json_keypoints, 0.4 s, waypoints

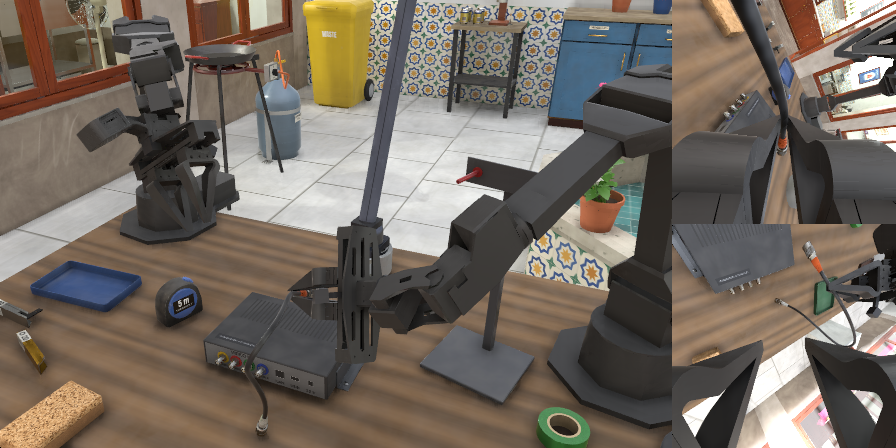R 380 -43 253, 27 52 -81, 1 84 54, 38. L 364 107 183, -9 -92 -37, -48 -28 83, 5. Camera 839 458 575, -76 -47 -45, -53 85 0
{"right": {"points": [346.9, -105.1, 350.7, 379.5, -67.6, 237.7, 380.0, -18.7, 269.0]}, "left": {"points": [375.3, 217.7, 227.9, 358.0, 103.4, 193.5, 370.1, 110.5, 172.8]}}

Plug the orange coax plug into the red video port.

{"right": {"points": [306.1, -16.0, 324.8, 340.9, 23.1, 213.0, 315.5, 69.9, 236.6]}, "left": {"points": [375.9, 217.4, 228.0, 360.0, 103.8, 191.5, 369.6, 109.5, 174.9]}}
